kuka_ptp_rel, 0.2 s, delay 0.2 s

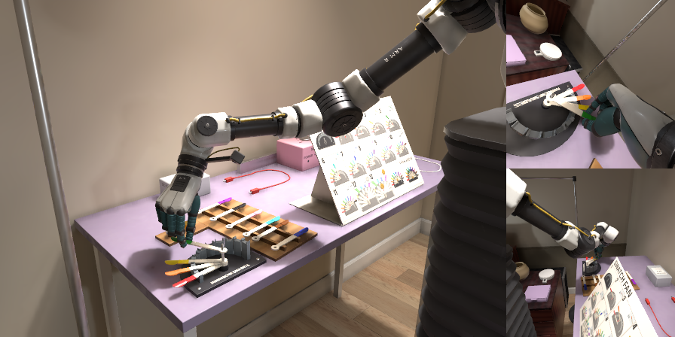R joints 24 38 61 66 -66 -55, 501 -479 65, 3 2 -100, 86 51 4, 2, tips 16 34 125, 16 58 125, 6 44 71, -10 40 63, -21 39 57. Torso joints 444. Base. Camera 858 232 508, -57 -75 -34, -79 61 -1

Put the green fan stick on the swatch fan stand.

PTP_REL {A1 0.68, A2 -0.53, A3 -1.86, A4 -0.08, A5 0.50, A6 -1.35}
GRIP(0.0)
